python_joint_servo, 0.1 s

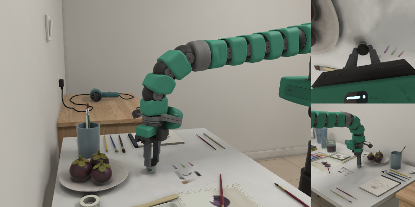R joints -4 33 0 -1 0 27 -123, 786 52 41, 0 0 -100, -80 -60 0, 32. Torso joints 412. Camera 994 745 385, -29 -93 -22, -96 29 3
arm.servo_j([-0.070, 0.584, 0.001, -0.011, 0.001, 0.478, -2.151])
arm.gripper.move(0.032)
torso.move(0.412)

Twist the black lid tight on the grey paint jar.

arm.servo_j([-0.163, 0.605, 0.065, -0.041, 0.030, 0.501, -1.721])
arm.gripper.move(0.022)
